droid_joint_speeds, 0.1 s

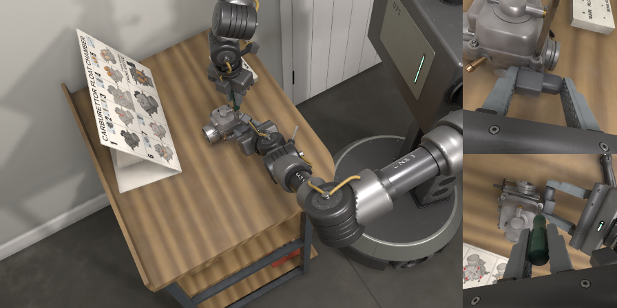R joints 115 11 -112 93 -72 23 130, 537 -100 971, 0 0 -100, -66 75 0, 18. L joints 85 17 -118 100 -6 -10 -94, 523 -86 834, 20 -79 -58, -97 -24 0, 50. Torso joints 671. Base. Camera 623 654 1989, -3 -50 -86, -96 26 -12

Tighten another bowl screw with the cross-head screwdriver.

[0.06, 0.01, 0.03, 0.01, -0.04, 0.05, 0.00, 0.93, 0.00, 0.00, 0.00, 0.01, 0.00, -0.01, 0.00, 0.63, 0.000, 0.000, 0.000, 0.00]
